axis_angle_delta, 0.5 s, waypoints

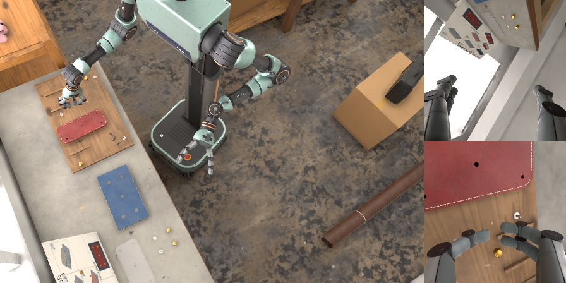R 492 -345 910, 31 -8 -95, 82 -47 31, 15, tips 0 -17 129, 12 16 130, -12 16 130. L 386 371 1170, 90 36 -23, -43 78 -45, 126, tips 0 75 145, 12 -74 147, -12 -74 147. Base. Camera 735 632 2539, -32 -19 -93, -64 76 7

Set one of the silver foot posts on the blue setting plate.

right position: 1.5 -1.1 2.0; rotation: -0.48 -0.29 0.82 1.8; gripper: 1.5; thumb: 0.0 0.0 0.0; index: 0.0 0.0 0.0; middle: 0.0 0.0 0.0
left position: 0.0 0.0 0.0
